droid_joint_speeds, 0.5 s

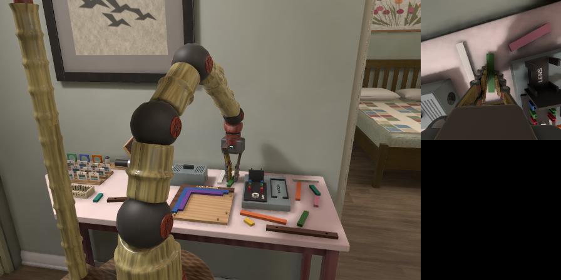R joints -2 19 28 82 0 51 -2, 647 19 24, 0 0 -100, 6 -100 0, 17. Torso joints 26. Base. Camera -419 -391 596, 85 41 -33, 43 -90 -1

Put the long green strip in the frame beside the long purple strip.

[-0.02, -0.17, -0.02, 0.11, -0.01, 0.08, 0.47, 0.91, 0.000, 0.000, 0.000, 0.000]
